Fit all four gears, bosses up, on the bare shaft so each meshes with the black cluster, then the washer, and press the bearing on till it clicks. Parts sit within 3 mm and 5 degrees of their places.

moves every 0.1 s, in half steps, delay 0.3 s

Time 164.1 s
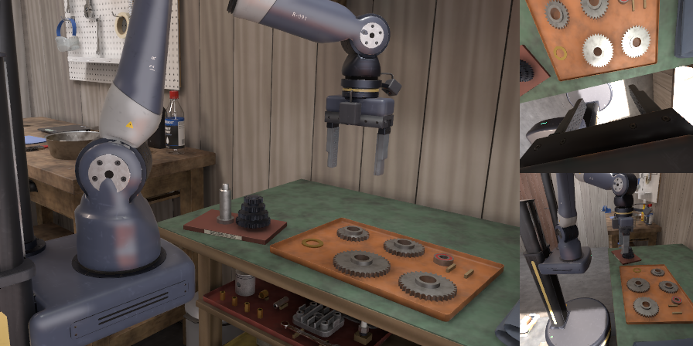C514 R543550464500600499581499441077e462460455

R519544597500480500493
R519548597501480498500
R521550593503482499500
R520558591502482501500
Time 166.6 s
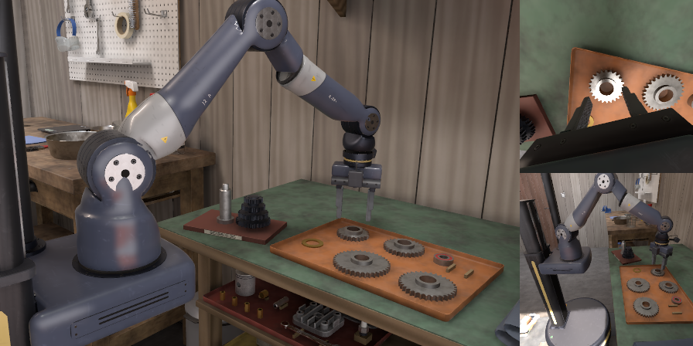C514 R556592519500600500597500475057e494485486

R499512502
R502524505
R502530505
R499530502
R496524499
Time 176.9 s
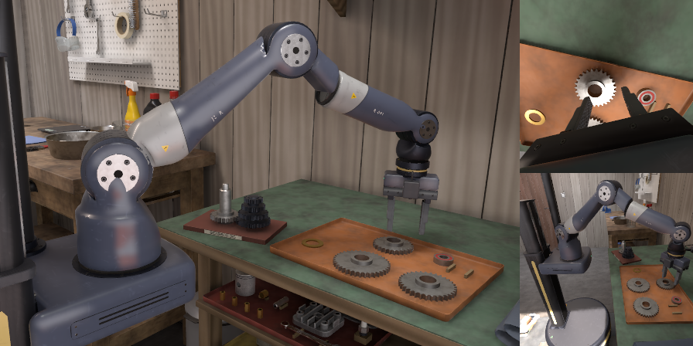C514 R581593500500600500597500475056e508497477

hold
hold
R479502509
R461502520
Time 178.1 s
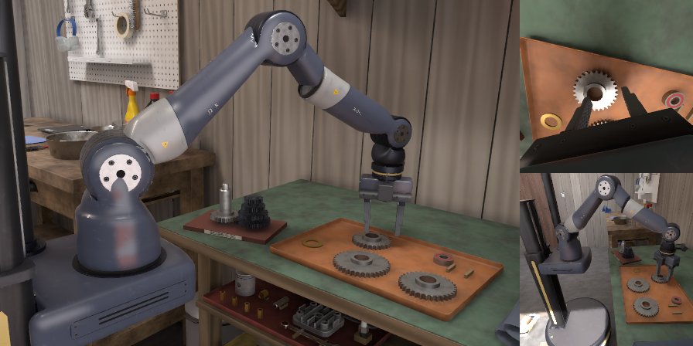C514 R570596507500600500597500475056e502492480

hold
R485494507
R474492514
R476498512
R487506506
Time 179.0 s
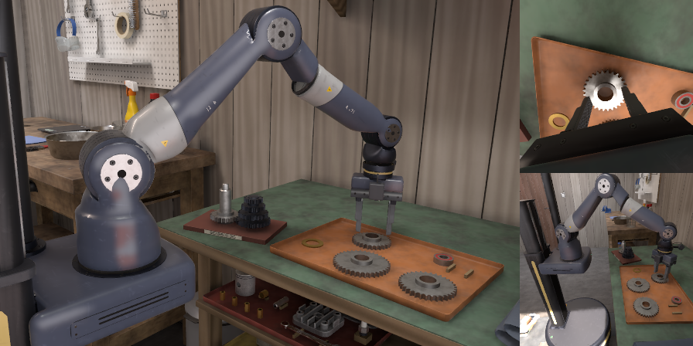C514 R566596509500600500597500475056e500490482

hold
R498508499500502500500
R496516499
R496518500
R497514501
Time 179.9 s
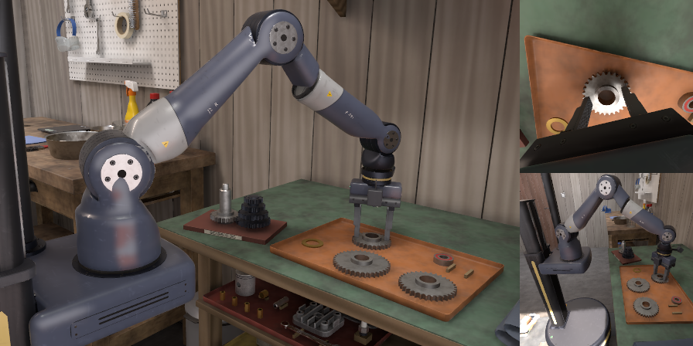C514 R565600509500600500597500474056e501491482

hold
hold
hold
hold
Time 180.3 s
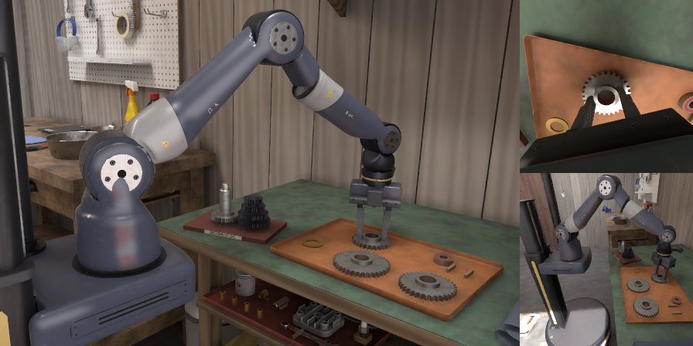C514 R565600509500600500597500474044e501491482

R493480502
R483456504
R464434512
R440424518
R421428524
R410440529
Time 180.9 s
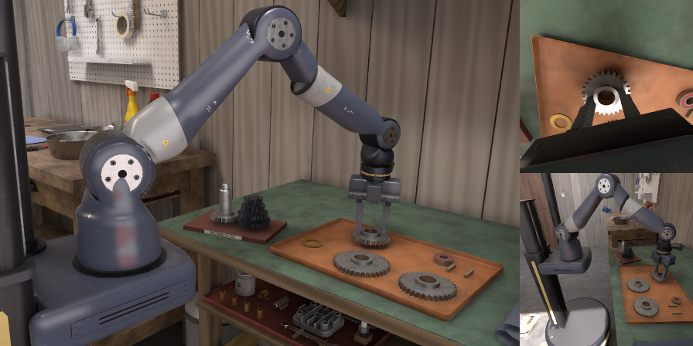C514 R564597509500600500597500474043e499489482

R406452529
R402458529
R399464531
R398468533
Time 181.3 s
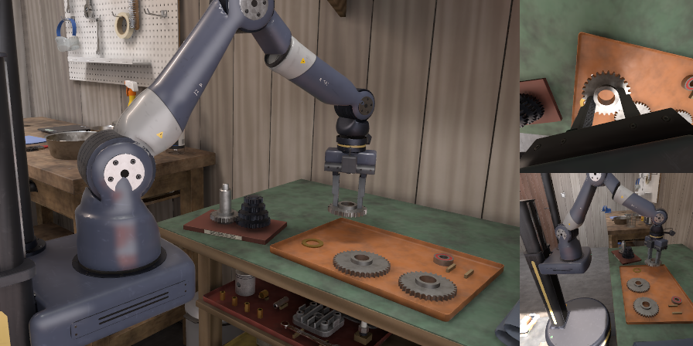C514 R548581514500600500597500474043e485476481

R396472532
R396476532
R394480533
R394484533
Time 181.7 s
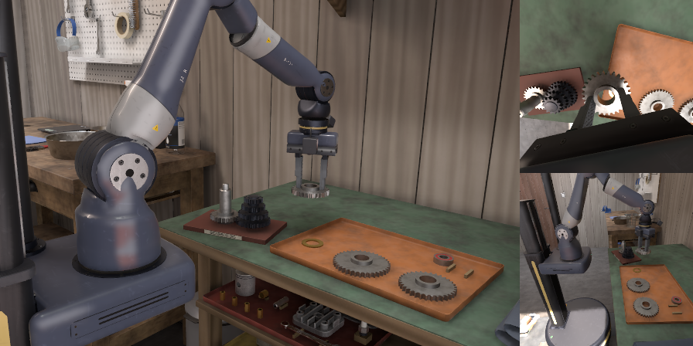C514 R527573521500600500597500474043e470467479

R396486532
R398490533
R405496531
R417500527
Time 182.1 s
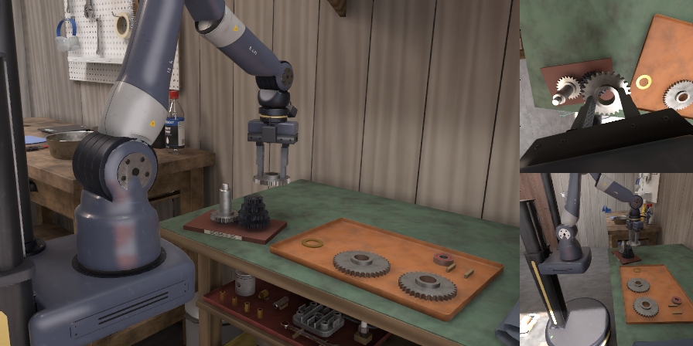C514 R504569528500600500597500474043e457462477

R439506520
R458512514
R478520509
R492520504
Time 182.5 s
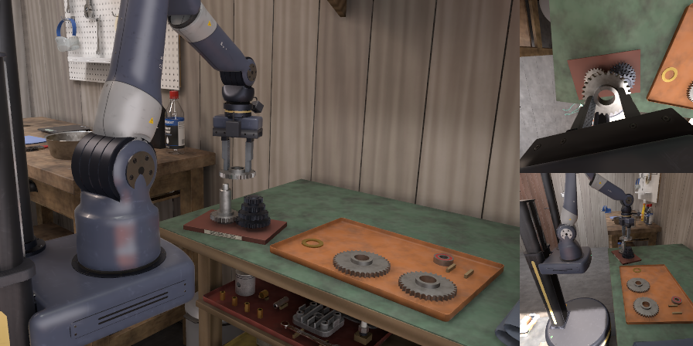C514 R484567534500600500597500474043e449460475

R497514501
R497508501
hold
hold
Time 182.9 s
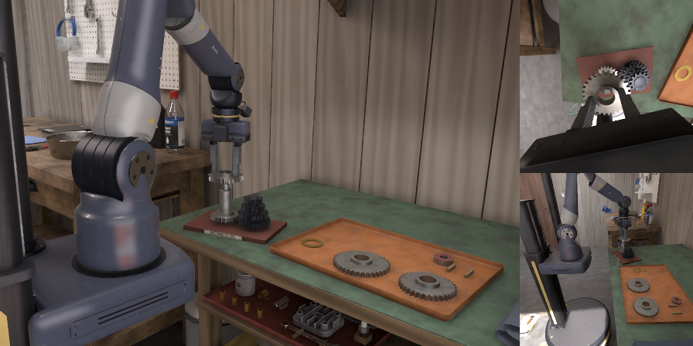C514 R479570535500600500597500474043e448460478

hold
R498510499
R498520499
R497526501
R497528501
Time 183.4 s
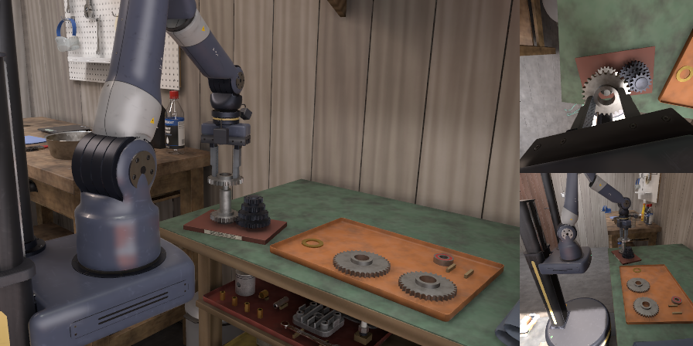C514 R479572535500600500597500474043e448461478

R497530501
R497530501
R497530501502500501500
R497528501
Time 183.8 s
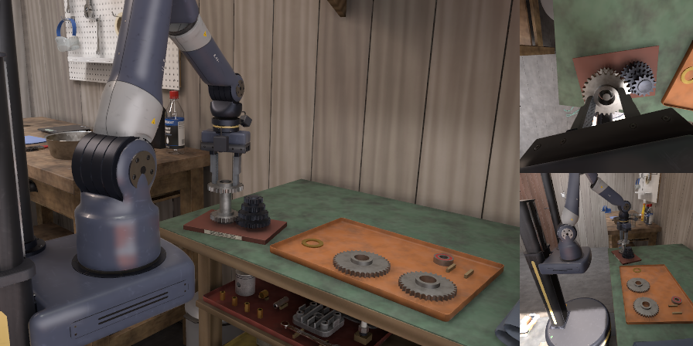C514 R479577535500600500597500474043e450462481

R499528502
R499528502
R497522501
R497518501
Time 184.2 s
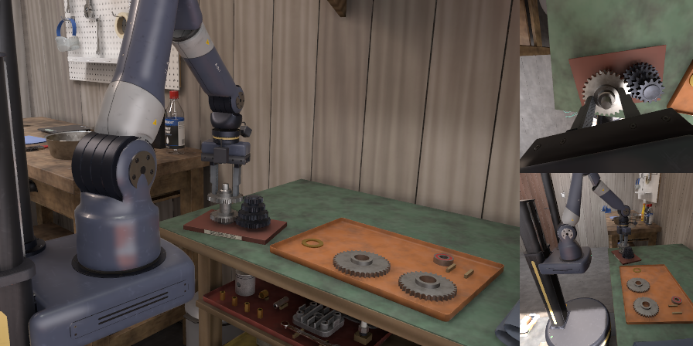C514 R479584535499600501597501474043e452464485

R497516501
R497516501
hold
R497502501
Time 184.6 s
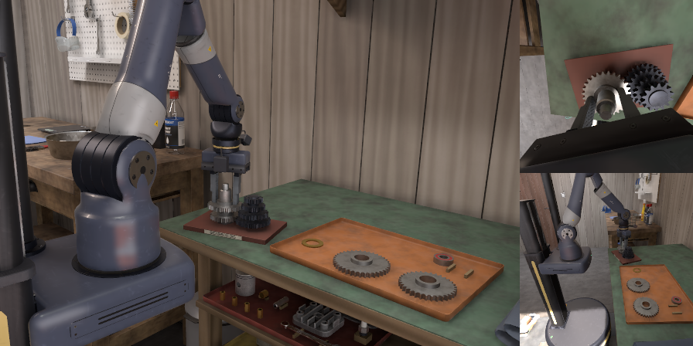C514 R479589535499600501597501474043e454465489

hold
hold
R497500501
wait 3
R497502501500500500510
hold
hold
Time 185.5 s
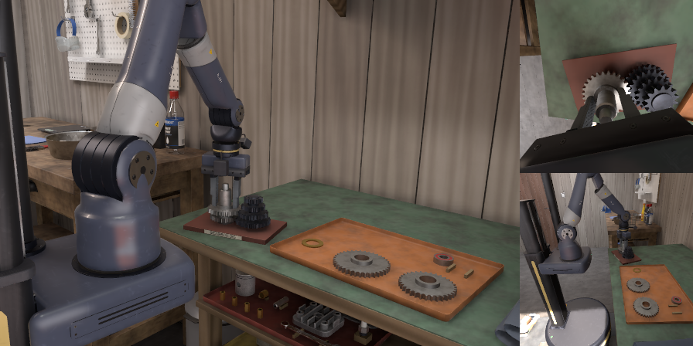C514 R479591535499600501597501474043e454466490

hold
R498494499
R497476501
R501454498
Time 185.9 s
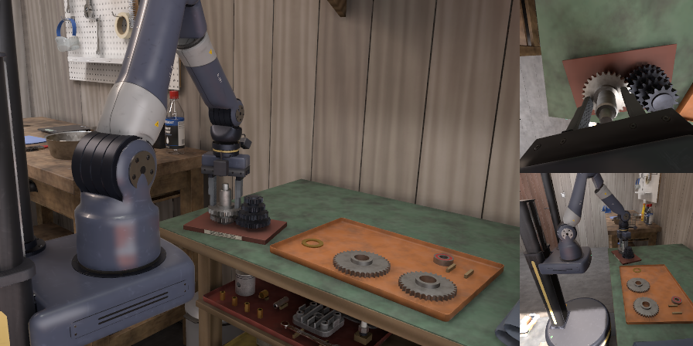C514 R479591535499600501597501474053e454466490

R509436493
R524428481
R546438462
R564456447
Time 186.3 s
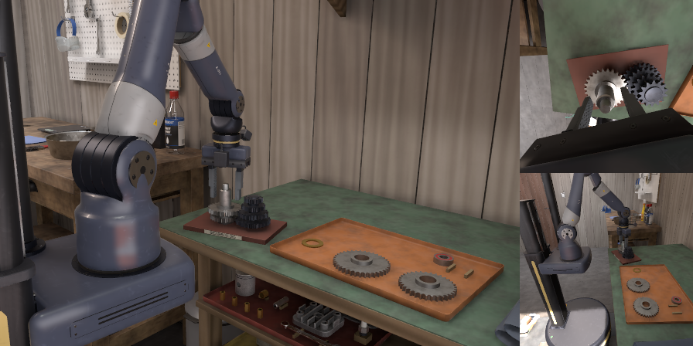C514 R479584535499600501597501474053e453464486

R574472438
R577486437
R580494434
R583500433
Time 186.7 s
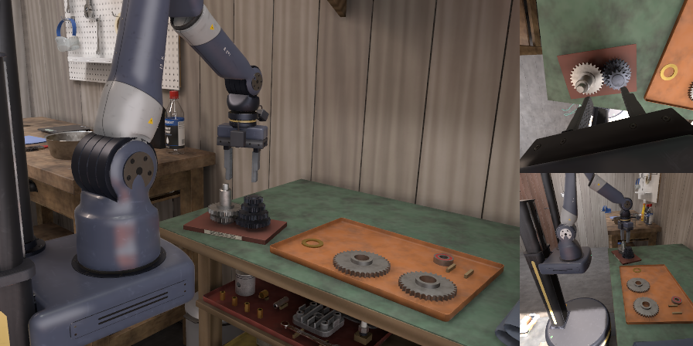C514 R491571526499600501597501474053e451460474

R580506434
R580510434
R583514433
R580516434
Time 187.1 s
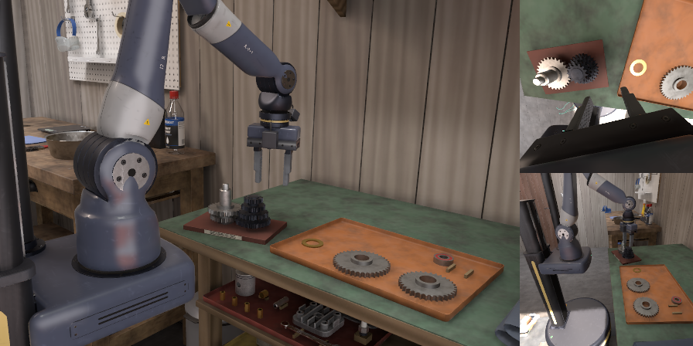C514 R509570511499600501597501474053e455460469

R582516435
R582518435499500497503
R580522434
R580524434
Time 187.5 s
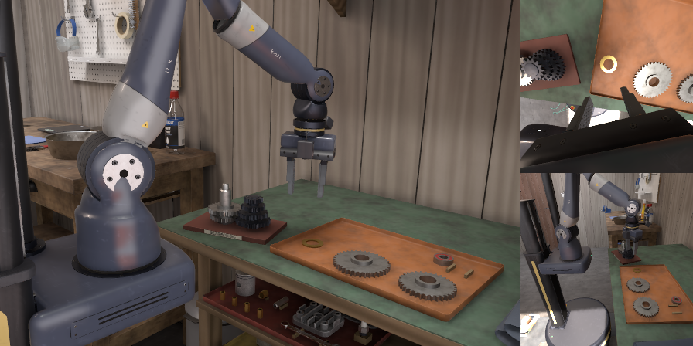C514 R527572496499600501597501474053e464462467

R579524436
R579526436
R579528436498500499500
R579530436
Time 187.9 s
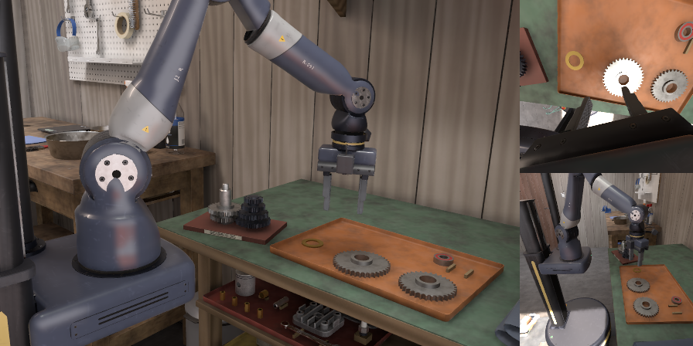C514 R545576482499600501597501474056e477466465

R577532437
R574532438
R564532447
R553532456
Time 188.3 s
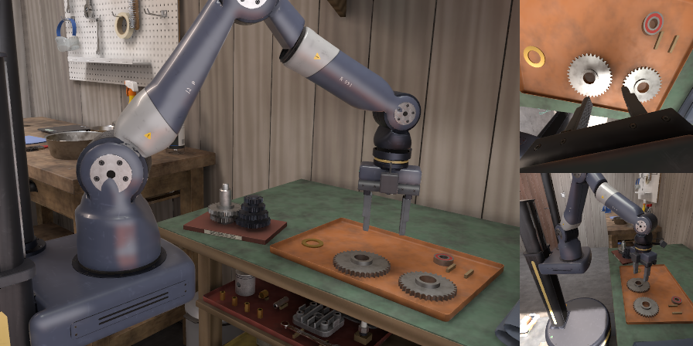C514 R563582468499600500597501474056e490474460

R537530469
R524528481
R510524491
R501520498
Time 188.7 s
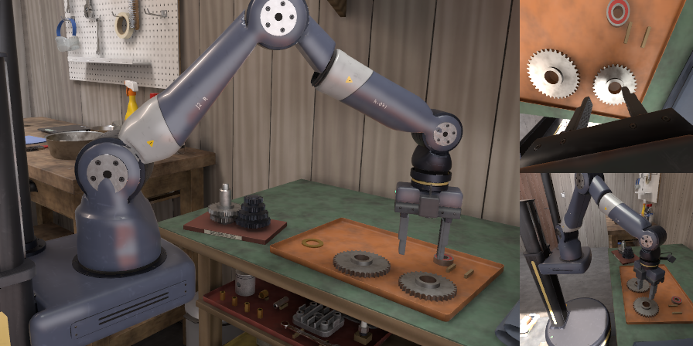C514 R577589457499600500597501474056e502485455

R497514501
hold
R497502501
hold
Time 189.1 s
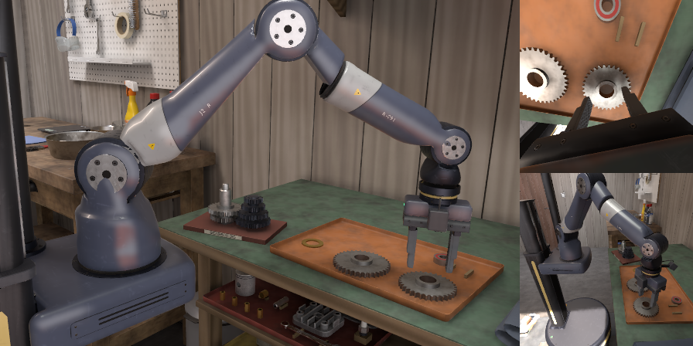C514 R579593455499600500597501474056e506489454

hold
R497514501
R498528499
R498530499
R496524499501500498500
R496514500
